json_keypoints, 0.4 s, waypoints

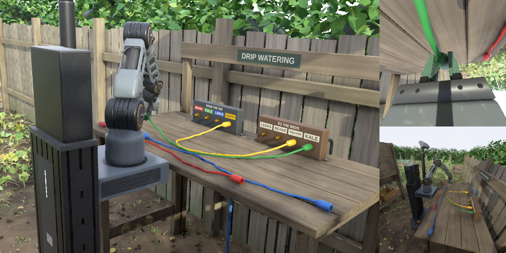R 397 364 74, 7 41 -91, -98 18 0, 24. Base. Camera -594 -1067 484, 65 72 -25, 75 -66 4
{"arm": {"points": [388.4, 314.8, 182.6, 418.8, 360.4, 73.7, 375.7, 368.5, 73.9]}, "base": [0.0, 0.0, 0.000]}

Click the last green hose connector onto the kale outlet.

{"arm": {"points": [449.6, 313.6, 191.9, 487.3, 348.3, 82.9, 470.4, 360.5, 83.0]}, "base": [-0.1, 0.0, 0.000]}
